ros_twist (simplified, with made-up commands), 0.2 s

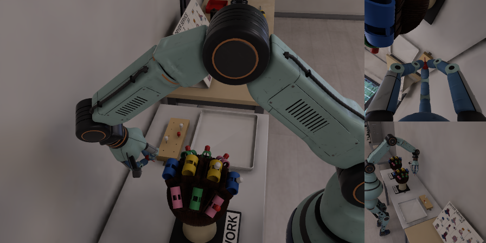R 495 -81 206, -22 -44 -87, 97 -1 -24, 7, tips 0 -11 145, 11 6 146, -10 5 146. Base. Camera 223 491 867, 21 -73 -65, -97 -23 -5

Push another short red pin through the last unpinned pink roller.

twist: {linear: {x: -0.056, y: 0.207, z: 0.085}, angular: {x: -0.29, y: 0.24, z: 0.15}}
gripper: {position: 0.004}
thumb: {thumb_x: 0.000, thumb_y: 0.000, thumb_z: 0.000}
index: {index_x: 0.000, index_y: 0.000, index_z: 0.000}
middle: {middle_x: 0.000, middle_y: 0.000, middle_z: 0.000}
cmd_vel: {linear: {x: 0.000, y: 0.000}, angular: {z: 0.00}}
